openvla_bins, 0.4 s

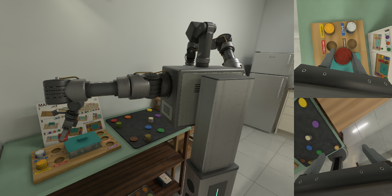R 371 -170 1318, -3 95 30, 95 -7 31, 110. L -489 219 852, -44 89 13, -34 -29 89, 49. Base. Camera 1402, 3 -95 -30

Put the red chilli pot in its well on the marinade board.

128 128 128 128 128 128 255 122 161 96 128 111 123 85 128 128 128
